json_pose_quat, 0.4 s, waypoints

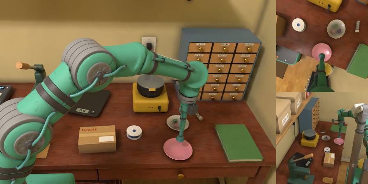R 584 330 72, 0 0 -100, 86 51 0, 40. Camera 364 -365 812, 5 81 -59, 100 -4 3
{"arm": {"position": [0.584, 0.330, 0.072], "rotation": [0.000, -0.493, -0.870, -0.001], "gripper": 0.040}}

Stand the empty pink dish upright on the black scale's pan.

{"arm": {"position": [0.583, 0.330, 0.007], "gripper": 0.000}}
